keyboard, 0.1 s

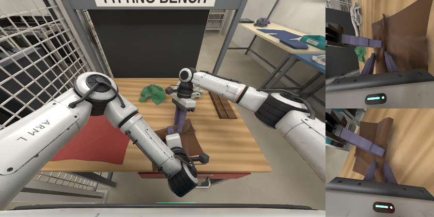R 76 478 289, -11 90 -43, -35 37 86, 27. L 39 474 262, -4 57 82, 20 81 -55, 35. Base. Head 0 49. Camera 1368, 0 75 66, 100 0 0

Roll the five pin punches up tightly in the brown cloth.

R> x6 L> r1 z11
